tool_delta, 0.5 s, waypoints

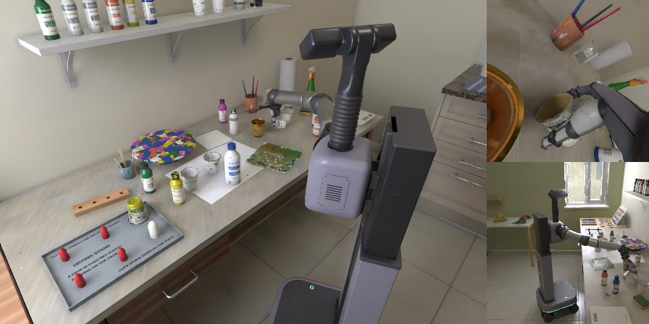R 152 735 1510, 11 99 1, 8 -2 100, 81, tips 13 -10 103, 20 88 105, 6 90 105, -8 34 55. Base. Camera 784, -1 55 83, 100 2 0

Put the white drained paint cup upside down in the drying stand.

R501500506500500500483t500517501i500488501m500488500r500500500 B500500500
